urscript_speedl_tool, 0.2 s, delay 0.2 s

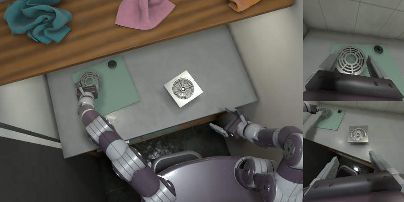R 304 1109 208, -49 73 47, 69 0 73, 94. L -332 1276 429, -15 57 81, 98 -1 18, 84. Base. Camera 1356, 0 97 25, 100 0 0

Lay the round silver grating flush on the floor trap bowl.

speedl(in_tool([0.000, 0.000, 0.000, 0.00, 0.00, 0.00]), a=5) # right
rq_move(0) # right
speedl(in_tool([0.000, -0.036, 0.014, 0.03, 0.00, -0.03]), a=5) # left
rq_move(27) # left
set_base([0.000, 0.000, 0.00])
